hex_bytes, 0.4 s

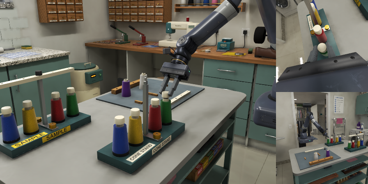R 108 310 963, -42 74 -53, -78 0 62, 30. Base. Camera 1274, 0 31 95, 100 1 0

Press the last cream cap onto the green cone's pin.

7CD7FD83A800800800FFF800800800
